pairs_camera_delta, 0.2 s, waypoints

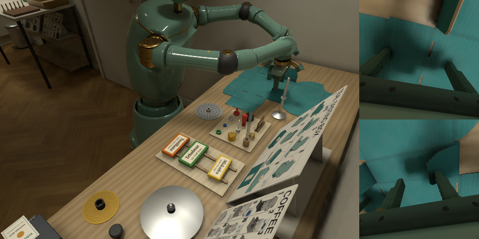R 478 -171 1133, 20 65 73, -60 67 -44, 60. L 518 -257 1293, 6 77 63, -62 52 -58, 110. Base. Camera 666, -6 -77 -63

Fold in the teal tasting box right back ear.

R: position x=+0 y=+0 z=-1 rotation rx=+0.0 ry=-0.2 rz=+0.2 grip=-1 | L: position x=+0 y=+6 z=+6 rotation rx=+0.5 ry=-0.1 rz=+0.2 grip=+1 | base forward=+0 left=+0 turn_left=+0.0
